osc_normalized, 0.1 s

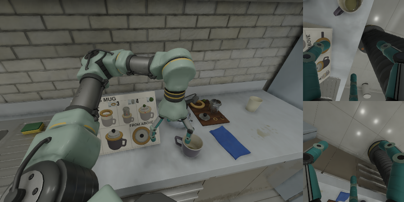R 512 -601 196, 0 0 -100, -78 62 0, 125, tips 0 -71 147, 61 35 147, -61 35 147. L 362 207 253, 0 0 -100, 12 -99 0, 117, tips 0 67 147, 57 -33 147, -57 -33 147. Base. Head 41 34. Camera 92 58 595, 62 55 -57, 66 -75 0

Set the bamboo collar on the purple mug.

[0.000, 0.000, 0.000, 0.000, 0.000, 0.000, -0.76, 0.000, 0.000, 0.000, 0.000, 0.000, 0.000, 0.000, 0.000, 0.000, 0.000, 0.000, 0.000, 0.000, 0.000, 0.000, -0.64, 0.000, 0.000, 0.000, 0.000, 0.000, 0.000, 0.000, 0.000, 0.000, 0.009, -0.064, 0.056, 0.000, 0.000]
